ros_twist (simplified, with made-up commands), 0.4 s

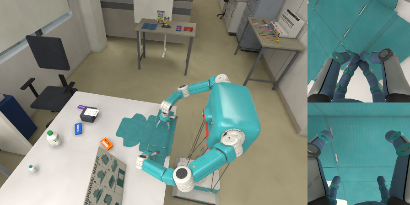R 433 -39 971, 2 1 -100, 73 68 2, 113, tips 0 -63 123, 63 0 123, 0 63 123, -63 0 123. L 490 237 953, -12 -68 -73, -98 18 -1, 7, tips 0 12 119, 7 0 120, 0 -8 120, -7 0 119. Base. Camera 379 832 2097, 12 -69 -71, -98 -19 2

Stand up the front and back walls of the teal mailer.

right_twist: {linear: {x: 0.000, y: -0.001, z: -0.070}, angular: {x: -0.03, y: 0.03, z: 0.00}}
right_gripper: {position: 0.113}
right_thumb: {thumb_x: 0.000, thumb_y: 0.000, thumb_z: 0.000}
right_index: {index_x: 0.000, index_y: 0.000, index_z: 0.000}
right_middle: {middle_x: 0.000, middle_y: 0.000, middle_z: 0.000}
right_ring: {ring_x: 0.000, ring_y: 0.000, ring_z: 0.000}
left_twist: {linear: {x: -0.001, y: 0.009, z: -0.001}, angular: {x: -0.04, y: 0.01, z: 0.03}}
left_gripper: {position: 0.012}
left_thumb: {thumb_x: 0.000, thumb_y: 0.011, thumb_z: 0.008}
left_index: {index_x: 0.020, index_y: 0.000, index_z: 0.012}
left_middle: {middle_x: 0.000, middle_y: -0.020, middle_z: 0.012}
left_ring: {ring_x: -0.016, ring_y: 0.000, ring_z: 0.010}
cmd_vel: {linear: {x: 0.000, y: 0.000}, angular: {z: 0.000}}
